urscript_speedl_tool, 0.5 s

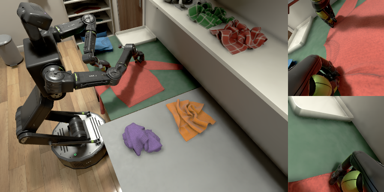R -56 989 1213, 0 100 -1, 50 1 86, 0, tips 11 61 114, 20 40 121, 4 68 123, -12 58 122, -28 86 110. L -282 988 1073, -1 100 0, -68 0 -73, 0, tips 17 -56 116, 21 -67 125, 4 -68 124, -12 -67 122, -28 -85 110. Base. Camera 1803, 0 76 65, 100 0 0

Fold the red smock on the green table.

speedl(in_tool([0.000, 0.000, 0.000, 0.00, 0.00, 0.00]), a=5) # right
rq_move(255) # right
set_thumb([-0.009, -0.057, 0.042]) # right
set_index([0.005, 0.039, 0.022]) # right
set_middle([-0.001, -0.005, 0.008]) # right
set_ring([0.000, -0.020, 0.000]) # right
set_little([0.000, -0.003, -0.002]) # right
speedl(in_tool([0.000, 0.000, 0.000, 0.00, 0.00, 0.00]), a=5) # left
rq_move(255) # left
set_thumb([0.000, -0.002, -0.001]) # left
set_index([0.001, 0.003, 0.000]) # left
set_middle([0.000, 0.000, 0.000]) # left
set_ring([0.000, 0.002, 0.000]) # left
set_little([0.000, 0.000, 0.000]) # left
set_base([0.000, 0.000, 0.000])
